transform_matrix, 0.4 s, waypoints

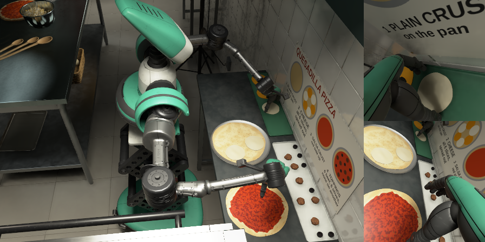R 380 -416 176, 2 2 -100, 51 86 2, 96, tips 15 -12 123, 21 106 124, 4 106 125, -13 107 122, -28 104 102. L 569 102 32, 2 2 -100, -71 -71 -3, 87, tips 15 5 124, 24 -97 126, 6 -98 125, -10 -40 66, -21 -39 59. Base. Camera 32 -1015 1162, 6 68 -73, 100 -9 -1
right matrix: -0.862 0.507 0.018 0.380 0.508 0.861 0.017 -0.416 -0.007 0.024 -1.000 0.176; gripper: 0.096; thumb: 0.015 -0.012 0.123; index: 0.021 0.106 0.124; middle: 0.004 0.106 0.125; ring: -0.013 0.107 0.122; little: -0.028 0.104 0.102
left matrix: 0.706 -0.708 0.019 0.569 -0.708 -0.706 0.018 0.102 0.000 -0.026 -1.000 0.032; gripper: 0.087; thumb: 0.015 0.005 0.124; index: 0.024 -0.097 0.126; middle: 0.006 -0.098 0.125; ring: -0.010 -0.040 0.066; little: -0.021 -0.039 0.059
base: 0.000 0.000 0.000

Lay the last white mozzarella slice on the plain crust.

left matrix: 0.706 -0.708 0.019 0.570 -0.708 -0.706 0.018 0.103 0.000 -0.026 -1.000 0.014; index: 0.024 -0.098 0.126; ring: -0.010 -0.040 0.065
